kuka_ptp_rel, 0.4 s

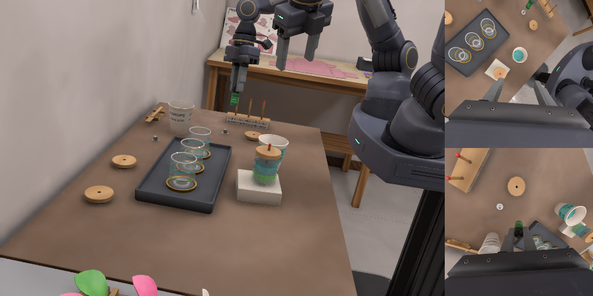R joints -40 55 -39 78 31 60 135, 543 -12 163, 0 27 -96, -67 71 20, 18. L joints 19 11 7 88 -1 85 -62, 414 298 321, -4 -36 -93, -76 -59 26, 66. Torso joints 556. Base. Camera 485 1176 462, 6 -92 -39, -99 -12 12

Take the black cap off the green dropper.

R: PTP_REL {A1 0.62, A2 -13.31, A3 -4.08, A4 9.15, A5 5.80, A6 5.07, A7 12.21}
R: GRIP(10.1)
L: PTP_REL {A1 -1.11, A2 8.42, A3 6.91, A4 5.08, A5 12.62, A6 -10.05, A7 -17.39}
L: GRIP(45.3)
